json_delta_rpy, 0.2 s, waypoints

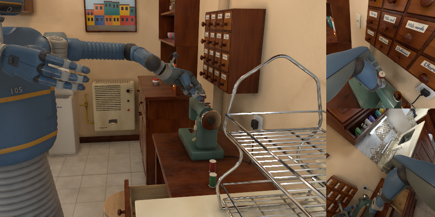R 564 5 1285, 24 93 -27, 95 -28 -11, 154, tips 26 -17 196, 37 167 199, 7 168 200, -22 168 194. L 699 689 1069, 68 18 -71, 26 -97 0, 17, tips 27 -45 197, 28 -105 199, 11 -70 106, -18 -66 95. Camera 1450 -635 1431, -58 77 -27, 80 60 1

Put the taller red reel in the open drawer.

{"right": {"position": {"x": -0.3, "y": 0.0, "z": 0.1}, "rotation": {"roll": 0.0, "pitch": -0.1, "yaw": 0.0}}, "left": {"position": {"x": -0.1, "y": 0.0, "z": 0.6}, "grip": 0.13, "thumb": {"thumb_x": 0.1, "thumb_y": 2.0, "thumb_z": 0.0}, "index": {"index_x": -0.2, "index_y": -1.6, "index_z": 0.0}, "middle": {"middle_x": -1.0, "middle_y": 0.5, "middle_z": 9.0}, "ring": {"ring_x": 0.0, "ring_y": 2.0, "ring_z": 8.9}}}
